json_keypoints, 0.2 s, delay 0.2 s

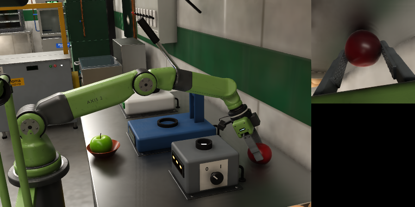R 680 -66 37, 39 -26 -88, 58 82 1, 68. Camera 114 -936 544, 24 92 -31, 96 -26 -4
{"arm": {"points": [633.1, -33.9, 143.1, 654.6, -101.6, 36.8, 705.5, -29.6, 37.9]}}

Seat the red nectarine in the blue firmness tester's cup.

{"arm": {"points": [623.7, -23.9, 220.5, 643.8, -90.6, 113.7, 690.4, -17.9, 111.9]}}
